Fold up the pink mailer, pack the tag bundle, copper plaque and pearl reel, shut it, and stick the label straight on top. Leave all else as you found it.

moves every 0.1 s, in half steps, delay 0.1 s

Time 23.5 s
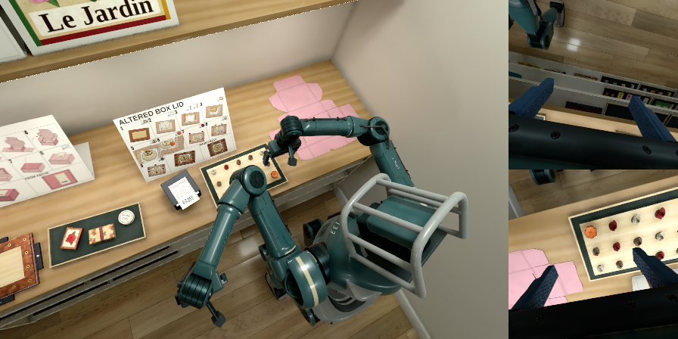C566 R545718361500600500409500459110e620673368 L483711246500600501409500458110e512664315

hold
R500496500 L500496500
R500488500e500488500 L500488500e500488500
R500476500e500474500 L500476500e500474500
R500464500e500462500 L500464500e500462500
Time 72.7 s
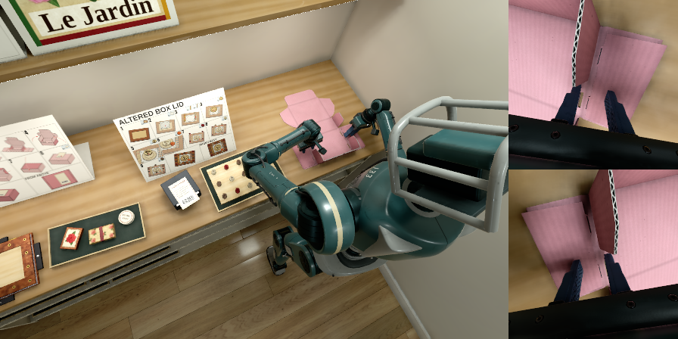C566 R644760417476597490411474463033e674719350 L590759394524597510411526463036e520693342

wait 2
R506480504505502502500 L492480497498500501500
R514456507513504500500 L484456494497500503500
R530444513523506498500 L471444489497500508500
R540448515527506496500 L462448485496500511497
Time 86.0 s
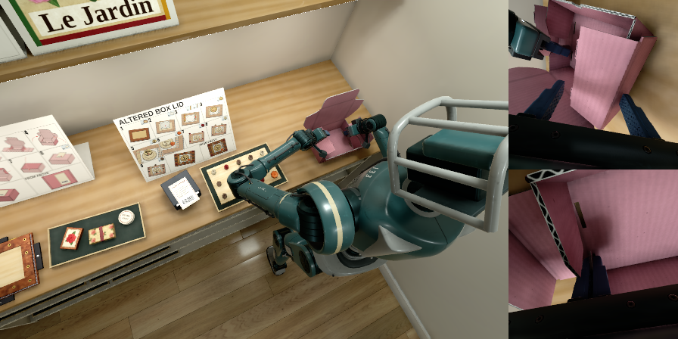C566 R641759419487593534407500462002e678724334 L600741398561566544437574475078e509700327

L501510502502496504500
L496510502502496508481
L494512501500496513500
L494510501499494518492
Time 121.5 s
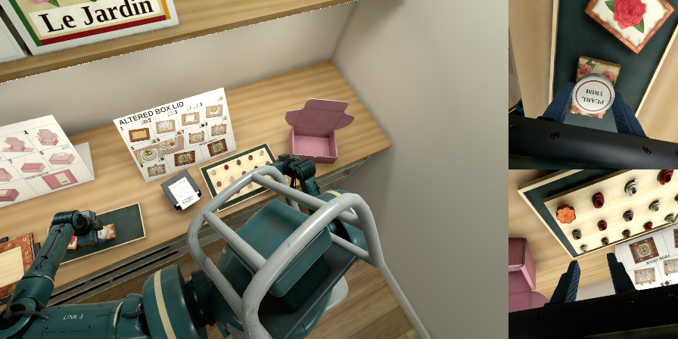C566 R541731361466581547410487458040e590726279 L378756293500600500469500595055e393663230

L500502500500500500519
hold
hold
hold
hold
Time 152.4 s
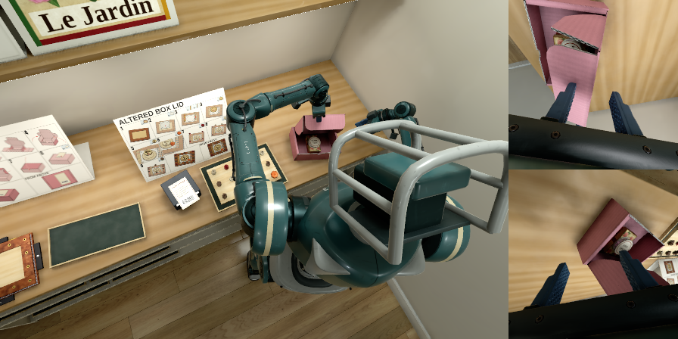C566 R636731404451587510444477421075e671702327 L589711410535592516499484599050e505656364

R504516485482534491500
R502516486482532491504
R501516484485532491500
R501518482484532490504
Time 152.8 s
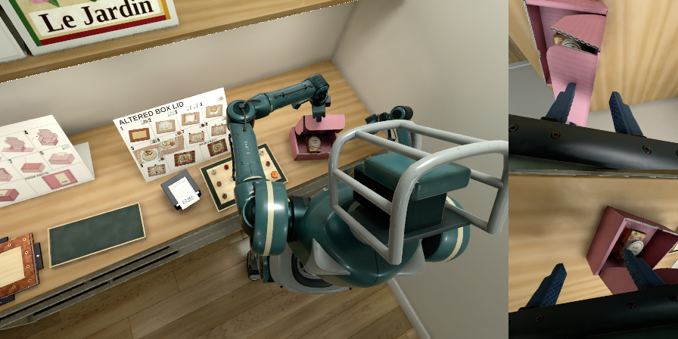C566 R637734401460591511424474440084e671704324 L589711410535592516499484599050e505656364

R499516483484534490500
R497516484482534491504
R497516484482534491500
R495516485484532490504
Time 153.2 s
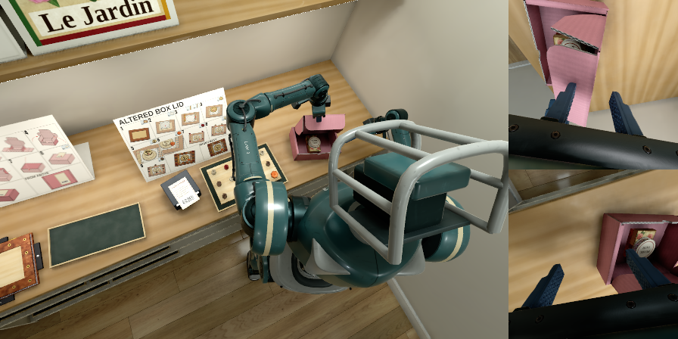C566 R637737397469595509410475463092e670706322 L589711410535592516499484599050e505656364

R492516484484532490500
R492516482484534490504
R492516482485534491500
R492514484485530491500
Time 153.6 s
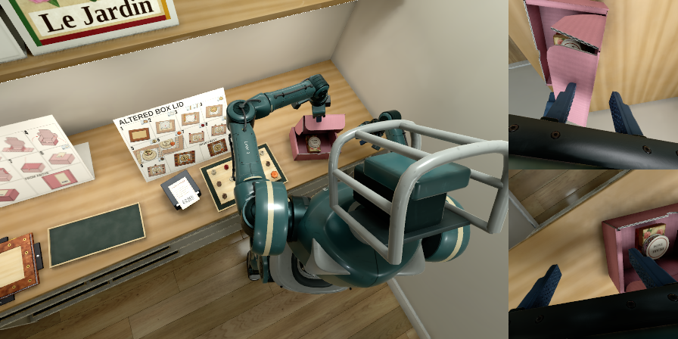C566 R636740394478597505403479489100e668708322 L589711410535592516499484599050e505656364

R495510489489520494500
hold
hold
hold
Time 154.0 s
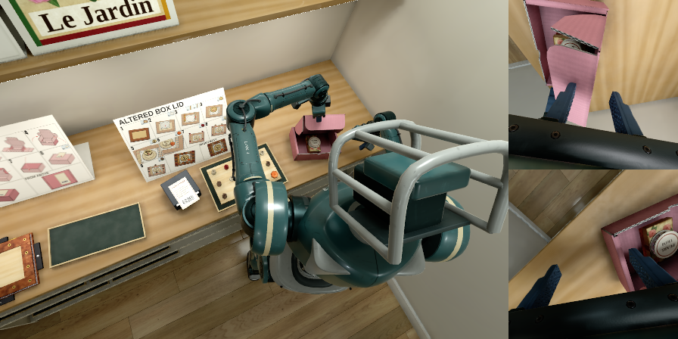C566 R635742391483599501402483506100e665709322 L589711410535592516499484599050e505656364

hold
R499500503
hold
R499500503
hold
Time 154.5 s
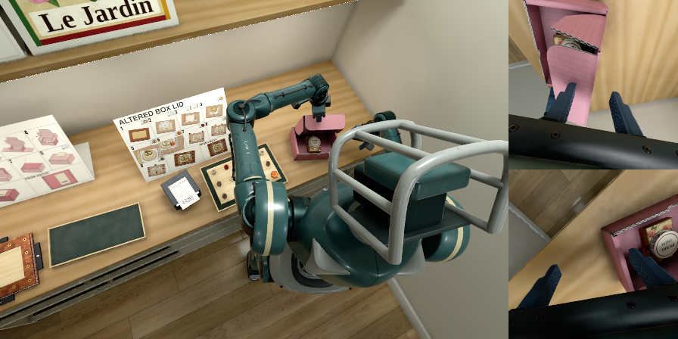C566 R635742391483598501402483505100e665709322 L589711410535592516499484599050e505656364

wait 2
R508506527500486500500
R515512551500474500500
R515516551500476500500
R508520532500486500500 L497508503500500500494
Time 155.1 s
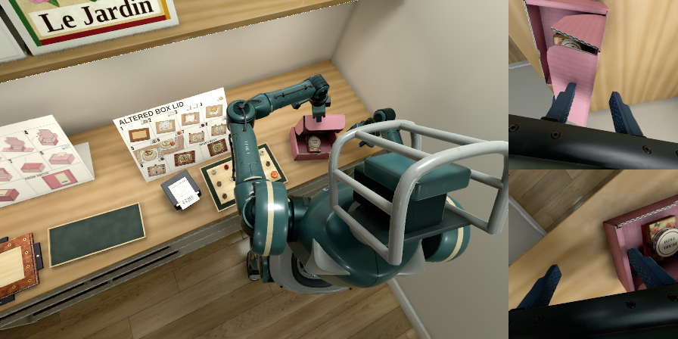C566 R636743396483598499402483496100e664706327 L589711410535592516499484599050e505656364

R505522515 L498510496500496500500
R503524507502498499500 L499510489501492502487
R503524501 L501512484501488502500
R504520500 L503512483500484500491
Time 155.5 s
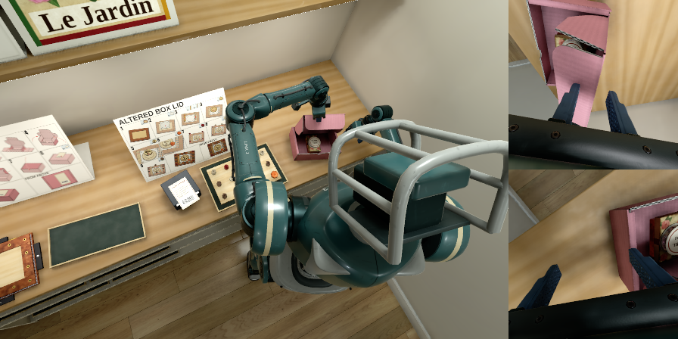C566 R637748401483598498402483490100e663705330 L589711409534593516496484599037e505656364

R504520500 L505514482500482500500e496494500
R504520498 L505514482500484500500
L506510489500490500500
hold
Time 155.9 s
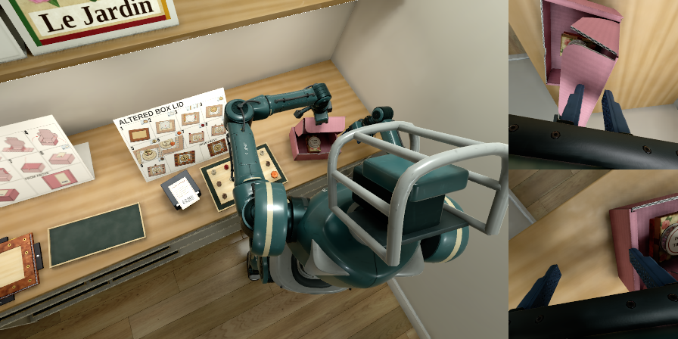C566 R637748401480598499403480489100e663706330 L590713404532593521485484598028e504655364

hold
hold
hold
L504528480500500500505
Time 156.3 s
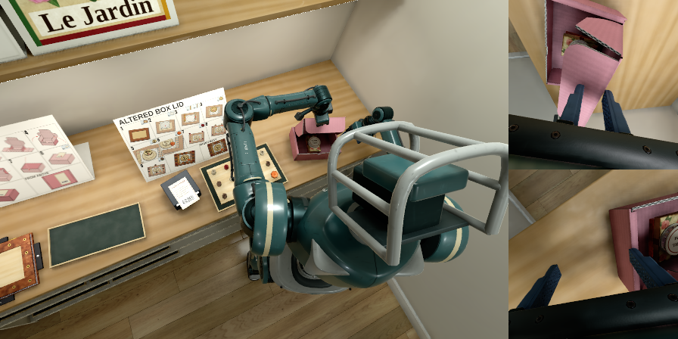C566 R637748401480598499403480489100e663706329 L590713403531593521483483597028e504655364

L507552457500500500510
L507568453
L505568463500500500505
L503566474
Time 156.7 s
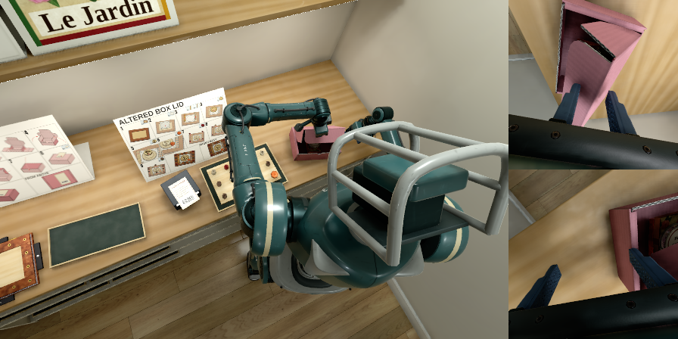C566 R637748401480598499403480489100e663706329 L591722395531593521483484597043e503659363

L501560484500500500506
L500554491
L498546496500500500506
L498542501e505512497
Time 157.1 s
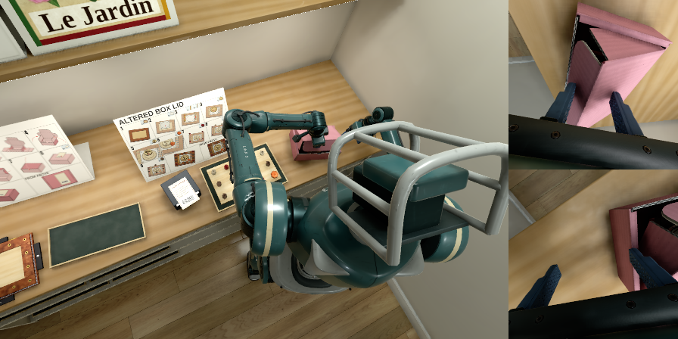C566 R637748401480598499403480489100e663706329 L591733391532592521484484597055e503665362

L498536501501500502512e505510497
L500532496496502502500
R504518498 L501526493491504500510
L503520492486504498500
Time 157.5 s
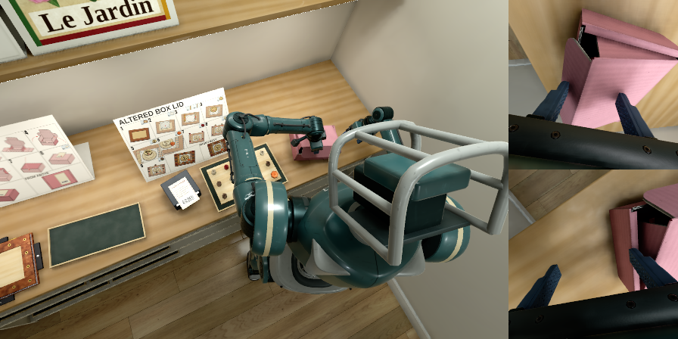C566 R637748401480598499403480489100e663705329 L591739389532593519484486598074e504668362

L503520492486504498500
L504520494487504500500
L505520496488504499500
L502518499
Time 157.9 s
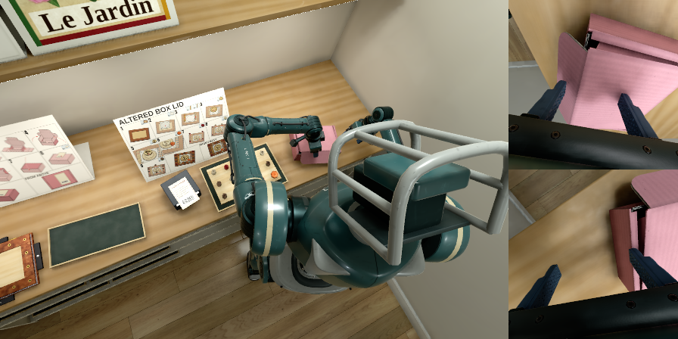C566 R637748401480598498403480489100e663705329 L592742387533594509487495599077e504671361

L501518502497502499500
L501518502
L501516502498500501503
L500516500496500502503
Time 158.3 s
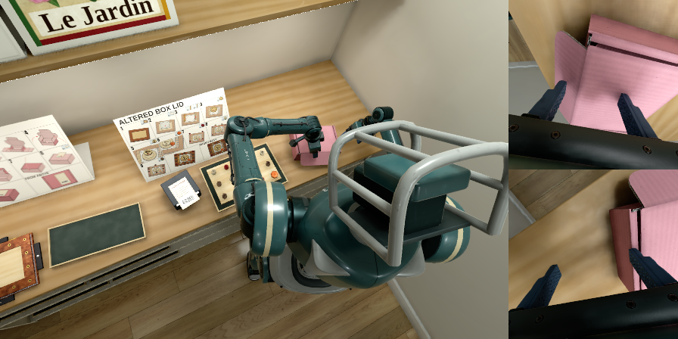C566 R637748401480598499403480489100e663705329 L592743387534594509488495599076e505672361

L501514502
hold
hold
hold
L502508495497502499512
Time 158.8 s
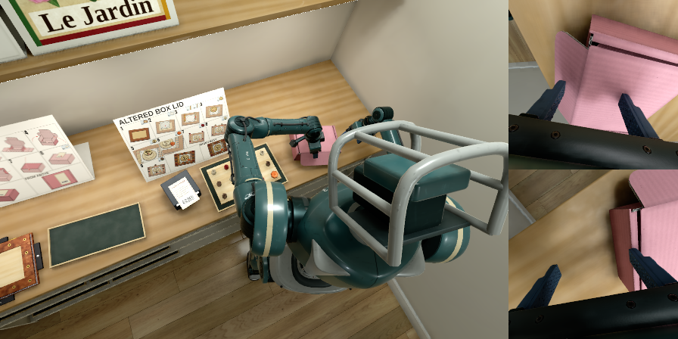C566 R637748401480598499403480489100e663705329 L592744387533594509488495599078e505672361

L502500486497502499525
L503498474497500499500
L504494470500498500521
L502492471504498500500
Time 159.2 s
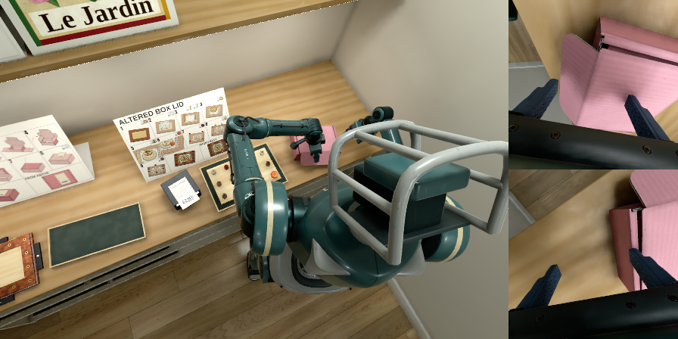C566 R637748401480598498403480489100e663705329 L592743383533594509488495599103e504672361

L502488479507498501500
L500484491509496500500e497482503
L500480500512496501500
L499480507512496501500
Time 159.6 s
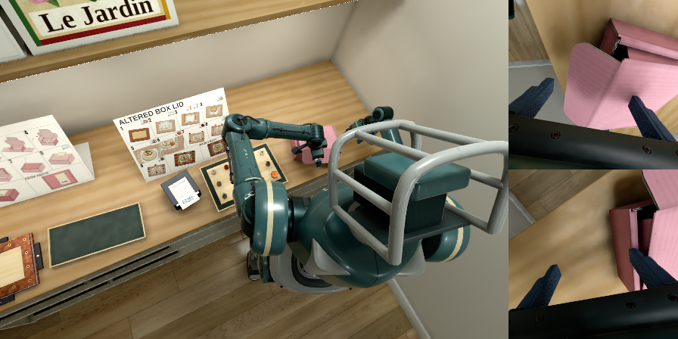C566 R637748401480598498403480489100e663705329 L592740380533593516485489598110e503670361

L497484508507496501500
L497490508503498501500
hold
L501500502500500500500
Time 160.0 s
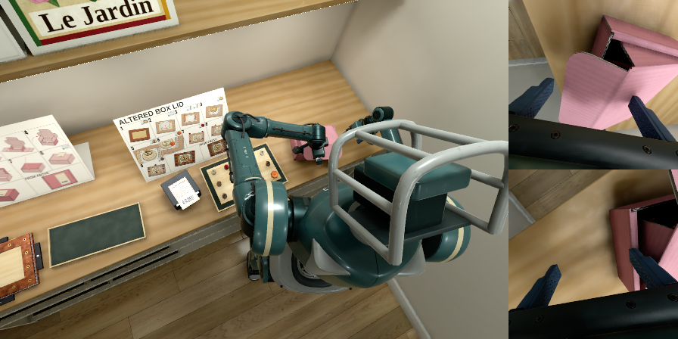C566 R637748401480598498403480489100e663705329 L592737381532593521484484597110e502667361

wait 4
L501504502
hold
hold
L501504502
hold
hold
L499504518
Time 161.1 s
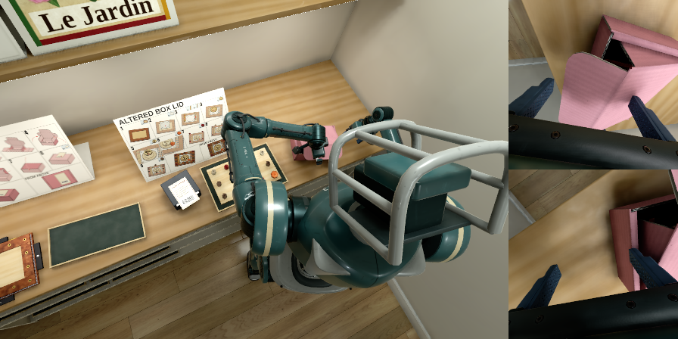C566 R637748401480598499403480489100e663705329 L592737381532592521483483597110e502667361

L499504531
L497502537
L498502534
L496504535
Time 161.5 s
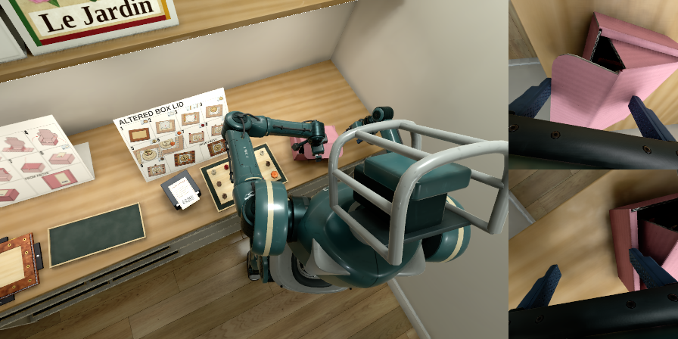C566 R637748401480598499403480489100e663705329 L592737385532592521484484597110e503667362

L497506537500500500493
L496510535
L495512533498498501490
L497514528494498501490
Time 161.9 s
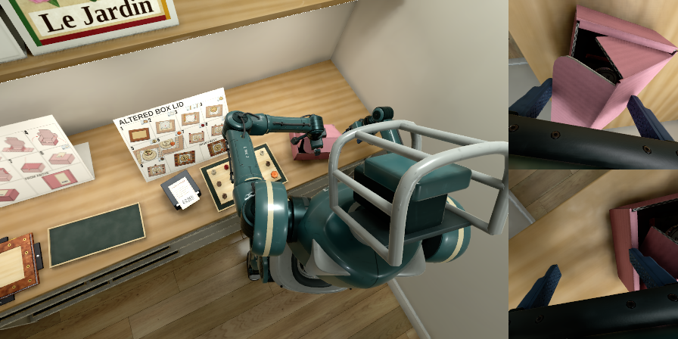C566 R637748401480598499403480489100e663705329 L591736392532592523484481597106e503667362

L498516523494498501490
L498516519493498499490
L497514512493498499490
L499506503491500500490
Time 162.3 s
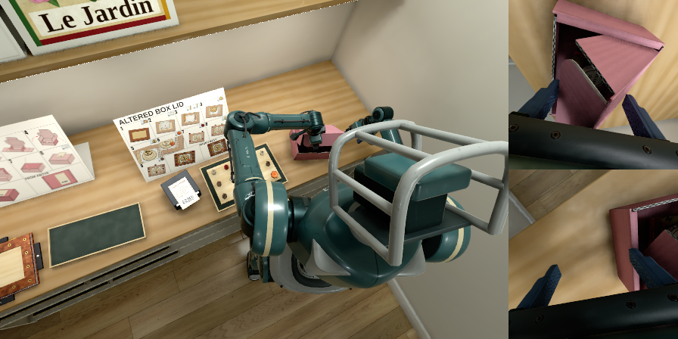C566 R637748401480598499403480489100e663705329 L591736397532592524484480597090e504667362

L499500494492500502490
L500496491494500501490
L501496488496498500490
L500500487495498498490
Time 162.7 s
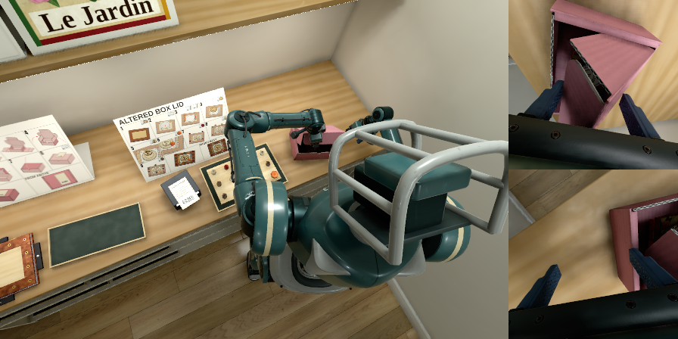C566 R637748401480598499403480489100e663705329 L591735398531592523484481597080e504666362

L500502487493500499490
L501506488494500501490
L502506490494500501490
L500508491493500499490
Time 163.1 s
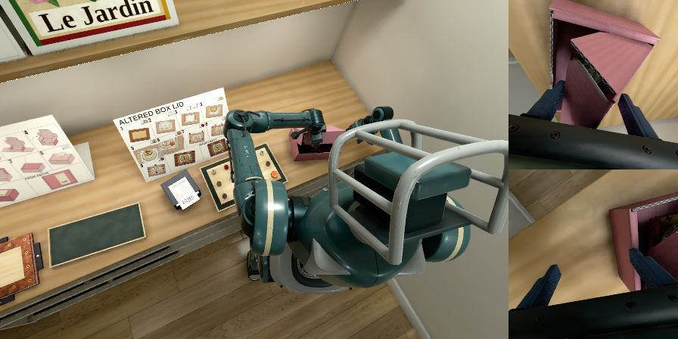C566 R637748401480598498403480489100e663705329 L591734397531592524484480597077e504666362

hold
L501508493493500499510
L499510498494500501508
L498512510496500500508
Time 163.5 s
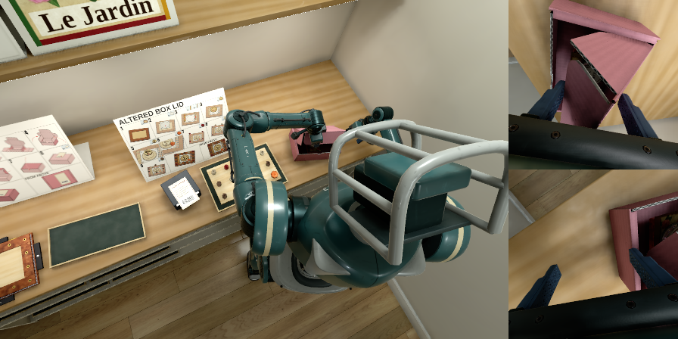C566 R637748401480598499403480489100e663705329 L591734396532592524483481597081e504666362

L496518515500498500500e503500501
L497524512503498501505
L500524509504498500500
L503524507504498500495
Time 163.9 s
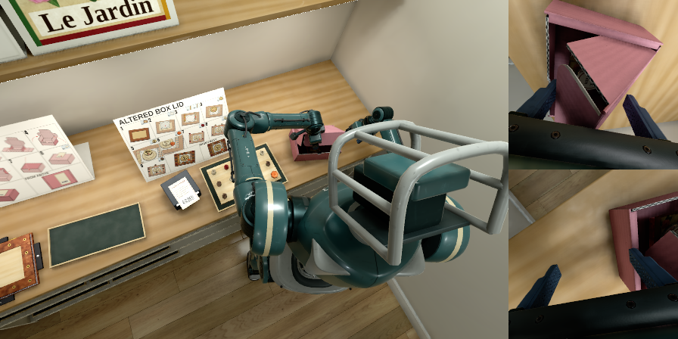C566 R637748401480598499403480489100e663705329 L590738398531592524483481597093e505667362

L515520504
L527516501498500501492
L540508497495500498500
L548504493492502497490
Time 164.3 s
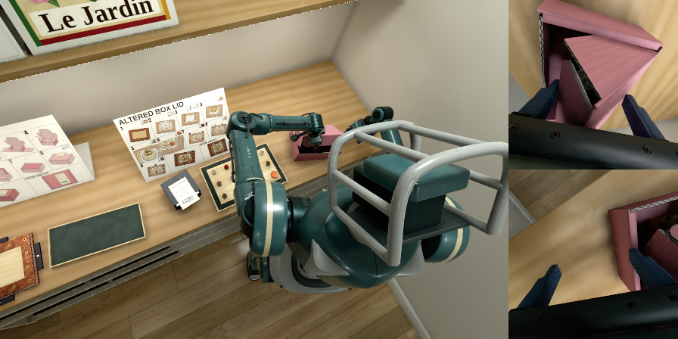C566 R638748401480598499403480489099e663705329 L591739399529592528482477596089e507668362

R498520496497500495500 L553504491491502495490
R494520496 L557506494489502494490
L558508491488500492500
L553508491488500492490
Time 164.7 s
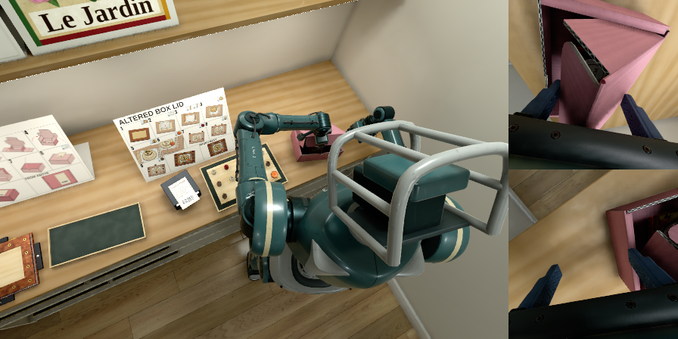C566 R639748401481598499402481490097e664705330 L598738398529592526484478596086e514668363

L549508486490500493490
L548510484
L542512481
L528512480493500494490
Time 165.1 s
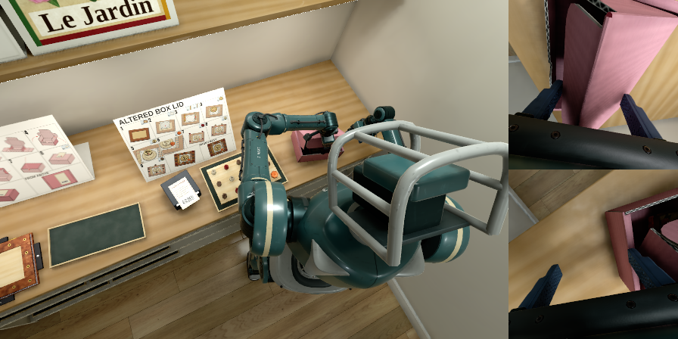C566 R639748401481598499402481490097e664704330 L605738397529592524484480597083e519668363

R503502503499500498500 L494500507500500500490
L490496511501502502490
R503502503 L492500510500500500490
hold
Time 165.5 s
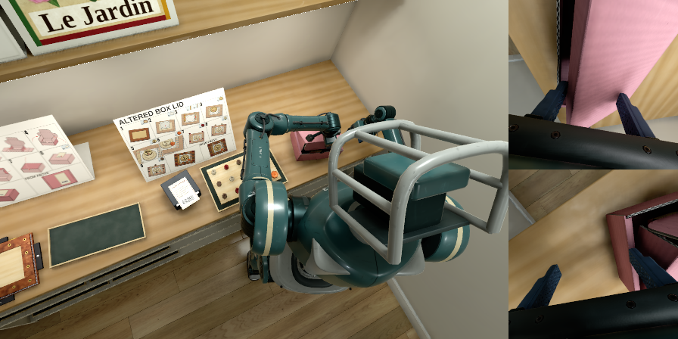C566 R639748402479598498403479489100e664704330 L606738397529592525484479597071e520668363

hold
L501508497503500501496
L500512496507500501500
L500514496509500500500
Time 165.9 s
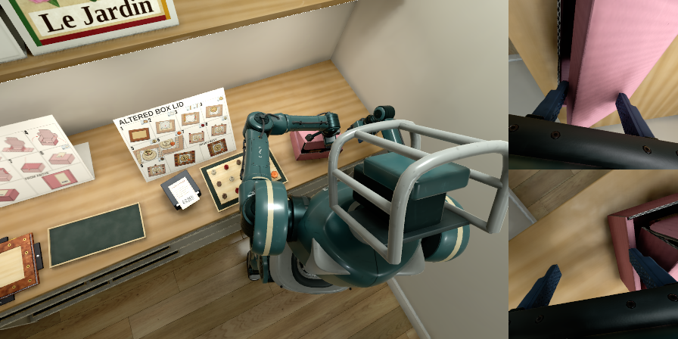C566 R639748402480598498403480489100e664704330 L606738397530592526484478596070e520669363

L500512496507498501510
L498510492495494498500
L499504487481492493495
L500504480473496495495
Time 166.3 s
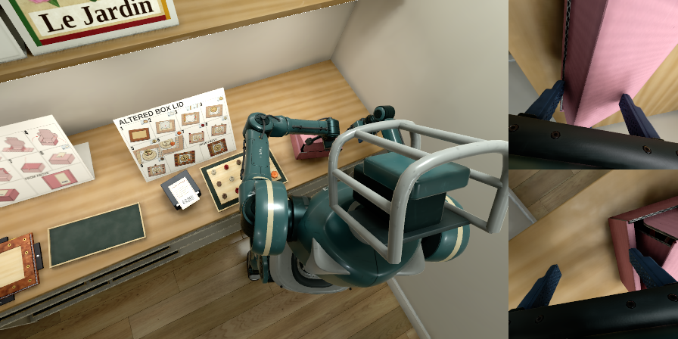C566 R639748402480598498403480489100e664704330 L606740396529591530482474595081e520670363

L502508477474502497500
L506512480479506497504
L504516485483506497500
L503516492488504497500
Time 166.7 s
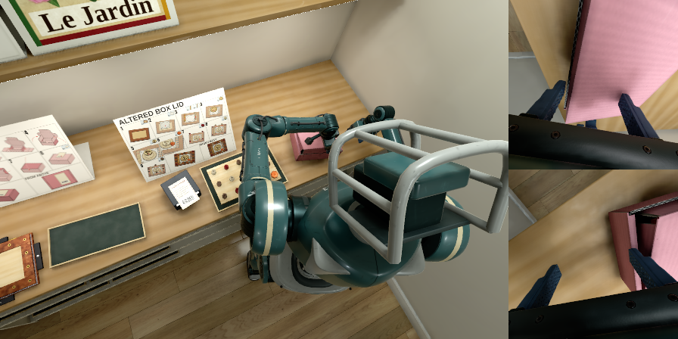C566 R639748402480598498403480489100e664704330 L606741392532594515482491598079e519672362

L503518497490504498500
L502518499
L502516499
hold
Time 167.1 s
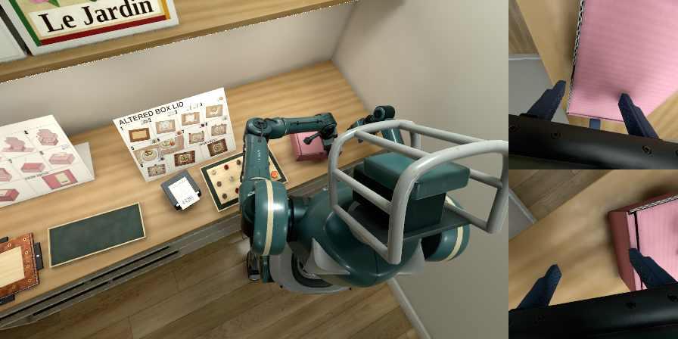C566 R639748402480598498403480489100e664704330 L606744391533594508484498599078e520674361

hold
R504474498504496498490 L489470485498500501493e479476507
R505448497505494497476 L470436470
R506444495509492500500 L440432462503498503500
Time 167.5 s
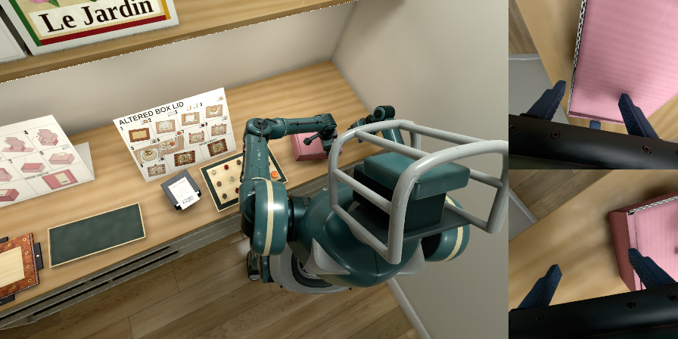C566 R639746401481598499403481488094e664704330 L606743390533594508484498599074e519673362

R502458495509490505477 L416454457506496504509
R503468497509482505500 L404470459506494504500
R503470501511474504483 L402474459504494505508e404472483
R504474505513468505500 L400474460504496505500e408472477
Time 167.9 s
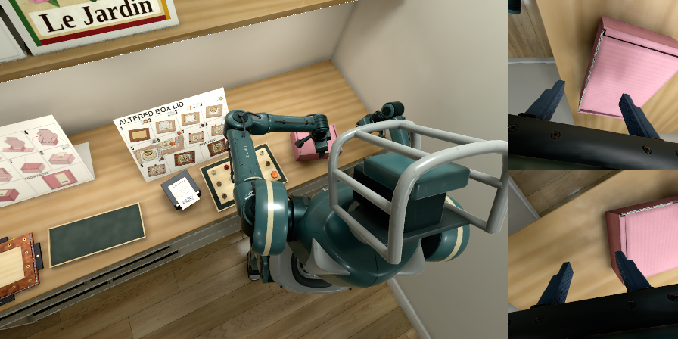C566 R640737401479598503404480479062e668703329 L591732382531594512482494598080e501666362

R503476507513464505487 L399476463504496505503e406474469
R503480507512462503500 L395482465504496505500e404480459
R502480508512464503488 L395486469506496504500e407482451
R502482508512464503500 L393492473504496505500e407484442
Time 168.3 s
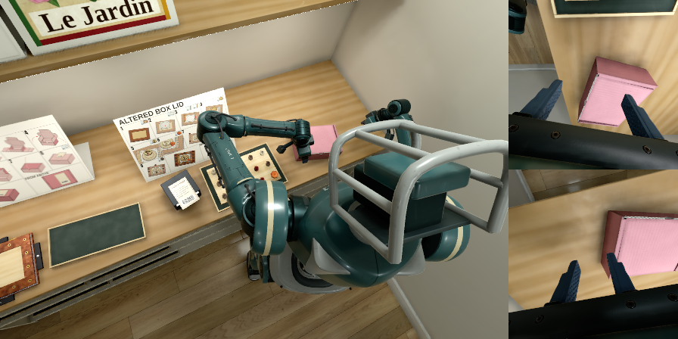C566 R641731402475597506413481454040e671700329 L570727374528595516479490597088e481661355

R502482508512462503488 L392494477504496505504e407480433
R501484506512462501500 L390498482504496505500
R501482506512464501489 L391500484503496503500
R502482508511464504500 L390504482503496503500
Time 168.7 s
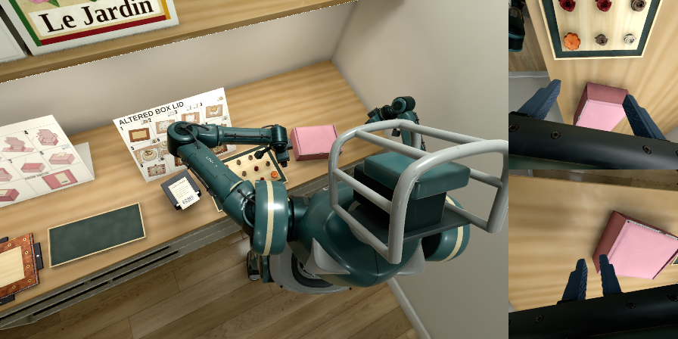C566 R641728404471595507429484431019e673698330 L548726368525595520476486596092e462657341

R503484507511464504489 L390504482504496505500
R503484507512462503500 L391502484504496505500
R501484506512466501500 L391502484503496503504
R500490504507478501500 L391502484503496503500
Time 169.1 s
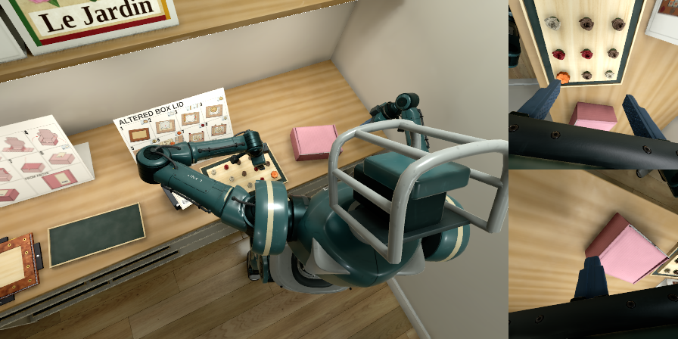C566 R641724405467594507451489414000e674695332 L525726365523594524474482595092e448655319

L390502482504496505500
R500500500 L391502484504498505500
L391502484503498503500
L391502484503496503500
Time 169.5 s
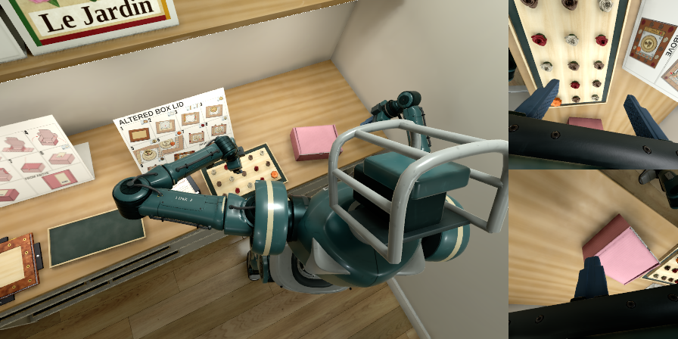C566 R641723406466594506460491409000e674694332 L502726361520594528472478594096e441653295

L398502485503496503503e501492416
L436502490503498503500e501498449
Le501502482
L498500501
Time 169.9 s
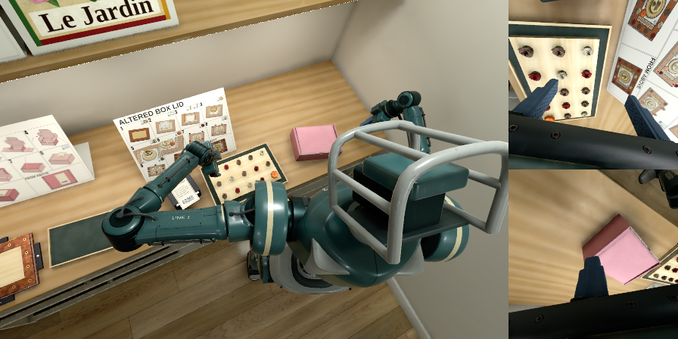C566 R641723406466594506460491409000e674695332 L483727358518594531471475592099e441651279

hold
hold
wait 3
R502500499 L502498499
hold
